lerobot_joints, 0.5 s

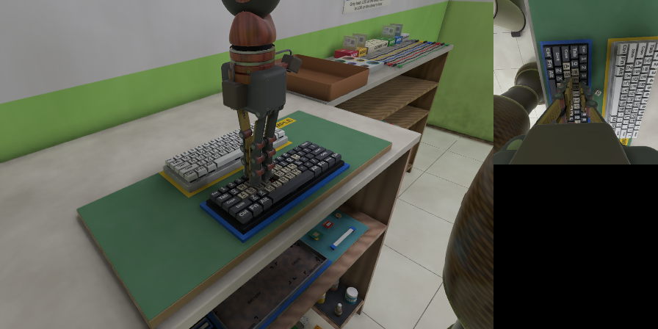R joints -43 17 35 97 0 31 -56, 409 360 73, 0 0 -100, 99 17 0, 15. Torso joints 257. Camera 45 595 364, 72 -43 -54, -53 -85 -3
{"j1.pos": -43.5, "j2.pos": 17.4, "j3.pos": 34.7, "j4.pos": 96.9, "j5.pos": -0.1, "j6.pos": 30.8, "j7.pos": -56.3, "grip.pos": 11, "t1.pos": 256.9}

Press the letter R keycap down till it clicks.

{"j1.pos": -43.2, "j2.pos": 17.3, "j3.pos": 34.8, "j4.pos": 97.1, "j5.pos": -0.1, "j6.pos": 30.6, "j7.pos": -56.6, "grip.pos": 0, "t1.pos": 256.9}
